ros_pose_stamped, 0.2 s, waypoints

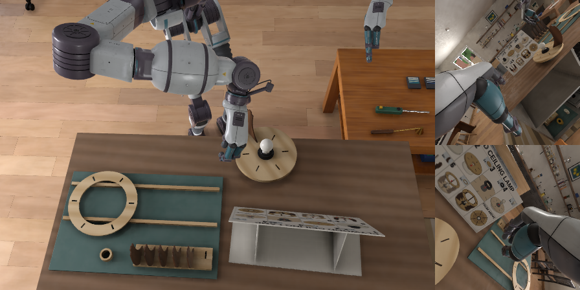R 663 -199 250, -13 -33 -93, 93 -36 0, 15, tips 21 40 153, 34 76 154, 9 76 155. L 501 435 236, 37 -7 -93, -70 63 -32, 83, tips 21 14 152, 22 -125 154, 8 -54 93. Base. Camera 1276 -447 1394, -48 17 -86, 40 91 -4
right_pose: {position: {x: 0.6632, y: -0.1992, z: 0.2503}, orientation: {x: 0.811, y: 0.557, z: -0.149, w: 0.102}}
right_gripper: {position: 0.0154}
right_thumb: {thumb_x: 0.0211, thumb_y: 0.0402, thumb_z: 0.1530}
right_index: {index_x: 0.0340, index_y: 0.0761, index_z: 0.1543}
right_middle: {middle_x: 0.0092, middle_y: 0.0759, middle_z: 0.1546}
left_pose: {position: {x: 0.5012, y: 0.4351, z: 0.2356}, orientation: {x: -0.414, y: 0.890, z: -0.109, w: 0.155}}
left_gripper: {position: 0.0827}
left_thumb: {thumb_x: 0.0212, thumb_y: 0.0138, thumb_z: 0.1517}
left_index: {index_x: 0.0216, index_y: -0.1245, index_z: 0.1543}
left_middle: {middle_x: 0.0081, middle_y: -0.0539, middle_z: 0.0930}
base: {forward: 0.0000, left: 0.0000, turn_left: 0.000}

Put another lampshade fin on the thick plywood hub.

right_pose: {position: {x: 0.7066, y: -0.2461, z: 0.2463}, orientation: {x: 0.718, y: 0.674, z: -0.129, w: 0.117}}
right_gripper: {position: 0.0150}
right_thumb: {thumb_x: 0.0212, thumb_y: 0.0401, thumb_z: 0.1530}
right_index: {index_x: 0.0339, index_y: 0.0761, index_z: 0.1543}
left_pose: {position: {x: 0.5010, y: 0.4350, z: 0.2358}, orientation: {x: -0.416, y: 0.890, z: -0.109, w: 0.150}}
left_gripper: {position: 0.0831}
left_thumb: {thumb_x: 0.0220, thumb_y: 0.0134, thumb_z: 0.1524}
left_index: {index_x: 0.0217, index_y: -0.1289, index_z: 0.1531}
left_middle: {middle_x: 0.0081, middle_y: -0.0539, middle_z: 0.0929}
